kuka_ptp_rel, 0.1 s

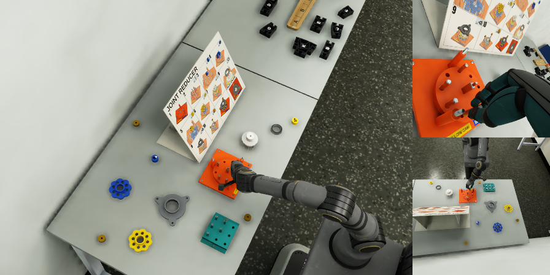R joints -30 29 -29 103 -32 39 89, 530 -43 65, 0 0 -100, 50 -86 0, 1, tips 13 33 104, 18 47 105, 3 46 105. Torso joints 534. Base. Camera 342 688 1598, 20 -47 -86, -89 -46 4

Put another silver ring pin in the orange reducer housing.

PTP_REL {A1 0.05, A2 0.14, A3 -0.02, A4 0.07, A5 -0.03, A6 -0.22, A7 0.07}
GRIP(0.0)
